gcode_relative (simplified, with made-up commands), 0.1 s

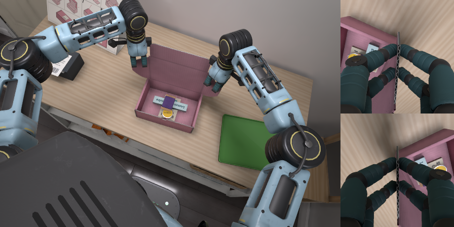R 576 -101 195, 0 0 -100, -93 36 0, 0, tips 19 -6 130, 19 7 131, -19 7 131, -19 -6 130. L 554 194 196, 0 0 -100, 87 49 0, 0, tips 18 8 130, 19 -5 131, -19 -8 130, -19 5 130. Base. Camera 137 -57 862, 37 9 -92, 37 -93 6

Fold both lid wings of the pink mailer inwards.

T1 G91 G1 X-2.6 Y1.6 Z0.1 A-0.1 B0.0 C-4.0 S0.0
T2 G91 G1 X-1.9 Y-1.5 Z-0.3 A0.0 B0.0 C4.0 S0.0
